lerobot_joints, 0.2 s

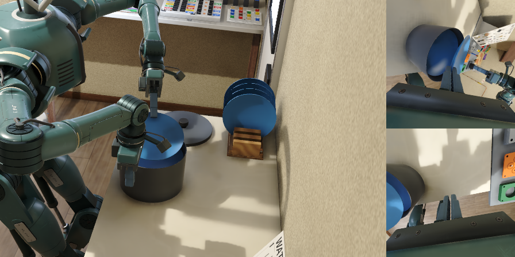R joints 115 69 -117 129 -85 82 -122, 344 -270 183, -1 0 -100, 0 -100 0, 5. L joints 93 54 -107 130 -94 26 -96, 361 28 193, 14 -77 -62, 10 -62 78, 2. Torso joints 411. Base. Camera 518 -1336 1081, -2 83 -56, 99 8 8
{"right_j1.pos": 114.9, "right_j2.pos": 68.7, "right_j3.pos": -116.8, "right_j4.pos": 129.2, "right_j5.pos": -84.9, "right_j6.pos": 82.2, "right_j7.pos": -122.2, "right_grip.pos": 4, "left_j1.pos": 92.8, "left_j2.pos": 54.0, "left_j3.pos": -107.1, "left_j4.pos": 130.4, "left_j5.pos": -93.6, "left_j6.pos": 26.5, "left_j7.pos": -96.5, "left_grip.pos": 1, "t1.pos": 411.2, "forward.pos": 0.0, "left.pos": 0.0, "turn_left.pos": 0.0}

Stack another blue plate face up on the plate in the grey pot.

{"right_j1.pos": 114.9, "right_j2.pos": 68.7, "right_j3.pos": -116.8, "right_j4.pos": 129.2, "right_j5.pos": -85.0, "right_j6.pos": 82.2, "right_j7.pos": -122.2, "right_grip.pos": 7, "left_j1.pos": 91.7, "left_j2.pos": 53.9, "left_j3.pos": -107.6, "left_j4.pos": 130.1, "left_j5.pos": -95.1, "left_j6.pos": 25.8, "left_j7.pos": -96.5, "left_grip.pos": 0, "t1.pos": 411.4, "forward.pos": -0.1, "left.pos": 0.0, "turn_left.pos": 0.0}
